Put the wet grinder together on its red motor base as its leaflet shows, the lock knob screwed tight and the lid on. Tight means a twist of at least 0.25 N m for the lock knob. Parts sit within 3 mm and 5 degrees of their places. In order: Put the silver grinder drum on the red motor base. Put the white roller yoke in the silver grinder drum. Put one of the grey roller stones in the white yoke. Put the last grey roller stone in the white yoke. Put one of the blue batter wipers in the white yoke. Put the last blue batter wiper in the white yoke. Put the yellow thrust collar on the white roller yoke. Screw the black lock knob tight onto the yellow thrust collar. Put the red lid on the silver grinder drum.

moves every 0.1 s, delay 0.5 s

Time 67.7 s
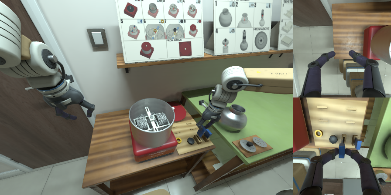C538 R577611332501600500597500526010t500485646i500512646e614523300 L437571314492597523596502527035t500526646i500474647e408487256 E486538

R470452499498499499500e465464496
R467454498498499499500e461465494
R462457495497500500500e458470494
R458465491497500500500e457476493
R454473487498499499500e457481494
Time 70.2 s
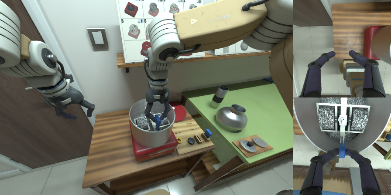C538 R512579317505599488596499529010t500486646i500513646e559495302 L437571314492597523596502527035t500526646i500474647e409487256 E486538

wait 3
R500499500
R500500501
hold
R501501500
R501502499
R500503499
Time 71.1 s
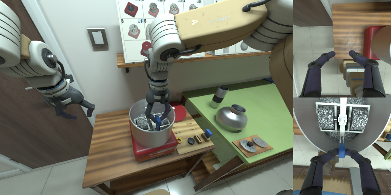C538 R512579317505599488596499529010t500486646i500513646e559495302 L437571314492597523596502527035t500526646i500474647e409487256 E486538

R500503499
R500503500
R501502500
R500501499
hold
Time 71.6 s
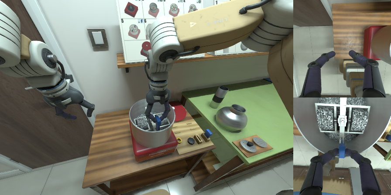C538 R512581318505599488596499529010t500486646i500513646e559495303 L437571314492597523596502527035t500526646i500474647e409487256 E486538

hold
R501496499
R501493499
R501493499
hold
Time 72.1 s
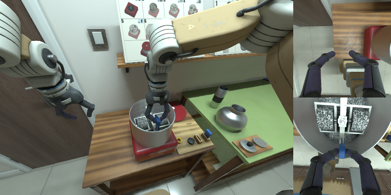C538 R512581318505599488596499529010t500486645i500513646e558496303 L437571314492597523596502527035t500526646i500474647e409487256 E486538

hold
hold
hold
R500498499
R500499499
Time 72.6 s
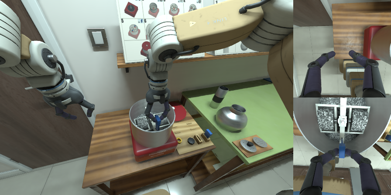C538 R512580318505599488596499529010t500486645i500513646e558495303 L437571314492597523596502527035t500526646i500474647e409487256 E486538

R501500499
R501502499
R501502499
R500503499
R500503499
R500502499
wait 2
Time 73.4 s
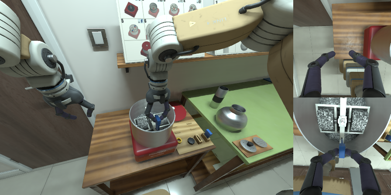C538 R512580318505599488596499529010t500486646i500513646e558496303 L437571314492597523596502527035t500526646i500474647e409487256 E486538

R501499499
R501500499
R502503497503499501500
R502505494507499502500
R502508492509499503500
R502511493508500503500
R501517495505500502500
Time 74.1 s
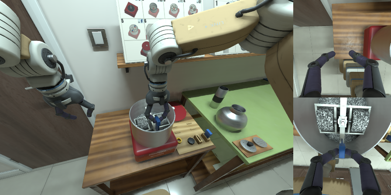C538 R512582318505599488596499529010t500486645i500513646e558496303 L437571314492597523596502527035t500526646i500474647e409487256 E486538

R500520497503501501500
R499520498501502500500
R499518498
R500511498
hold
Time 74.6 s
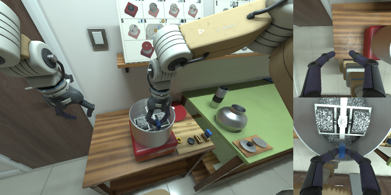C538 R513586317501600499595499530010t500486645i500513646e563498305 L437571314492597523596502527035t500526646i500474647e409487256 E486538

hold
hold
Rt500507497i500491497
Rt500499500i500499500
Rt500498500i500502500
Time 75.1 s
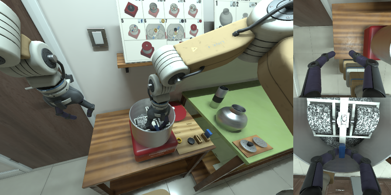C538 R512595316501600501596499528010t500486645i500513646e561502308 L437571314492597523596502527035t500526646i500474647e409487256 E486538

Rt500496500i500504500
Rt500492500i500510500
Rt500492500
Rt500495500i500506500
hold
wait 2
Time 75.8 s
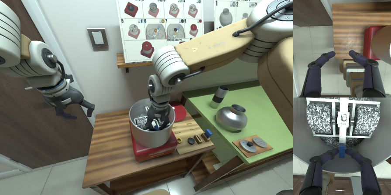C538 R512595316501600501596499528020t500481646i500517647e561502308 L437571314492597523596502527035t500526646i500474647e409487256 E486538

R500489499
R500479499
R502467500501500500500
R506461501502501500500
R521464506503501500500e519479484
R537472511505501499500
